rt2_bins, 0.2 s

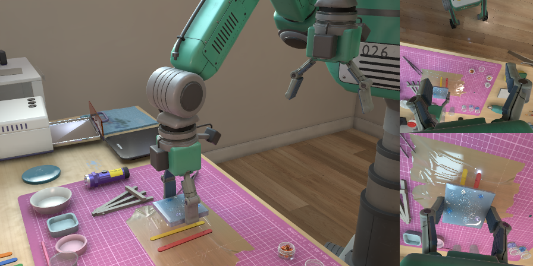R 587 -245 67, 0 0 -100, 38 92 0, 73. L 396 -65 244, 0 0 -100, 0 100 0, 116. Base. Camera 1070 179 472, -73 -57 -38, -61 79 -1

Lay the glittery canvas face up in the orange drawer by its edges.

0 125 120 132 128 128 128 115 128 128 128 128 128 128 0 128 128 128
